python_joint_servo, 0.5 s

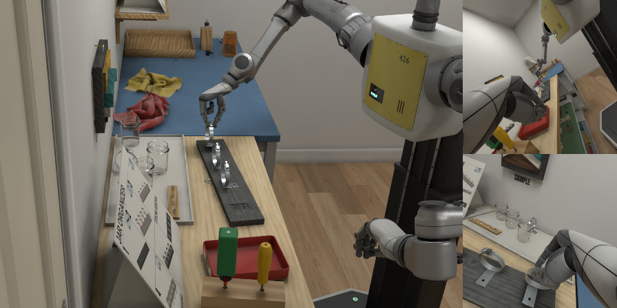R joints -36 95 -13 108 -38 -4 148, 425 -519 123, 14 28 -95, 97 -23 8, 1, tips 16 37 134, 17 60 135, 7 49 68, -11 47 60. L joints 8 79 -14 104 143 -75 -87, 431 371 193, -3 -47 -88, 6 88 -47, 0, tips 19 -53 132, 24 -61 136, 6 -49 132, -11 -55 131. Torso joints 816. Camera 1207 1177 968, -41 -79 -46, -90 43 6
right.servo_j([-0.631, 1.658, -0.232, 1.891, -0.668, -0.077, 2.588])
right.gripper.move(0.001)
right.move_thumb(0.016, 0.037, 0.134)
right.move_index(0.017, 0.060, 0.135)
right.move_middle(0.007, 0.049, 0.068)
right.move_ring(-0.011, 0.047, 0.060)
left.servo_j([0.136, 1.371, -0.239, 1.815, 2.493, -1.305, -1.512])
left.gripper.move(0.000)
left.move_thumb(0.019, -0.053, 0.132)
left.move_index(0.024, -0.061, 0.136)
left.move_middle(0.006, -0.049, 0.132)
left.move_ring(-0.011, -0.055, 0.131)
torso.move(0.816)

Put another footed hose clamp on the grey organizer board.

right.servo_j([-0.615, 1.626, -0.252, 1.900, -0.680, -0.115, 2.579])
right.gripper.move(0.000)
right.move_thumb(0.017, 0.065, 0.122)
right.move_index(0.023, 0.032, 0.121)
right.move_middle(0.007, 0.048, 0.068)
right.move_ring(-0.011, 0.046, 0.061)
left.move_thumb(0.021, -0.074, 0.121)
left.move_index(0.021, -0.042, 0.128)
left.move_middle(0.006, -0.047, 0.131)
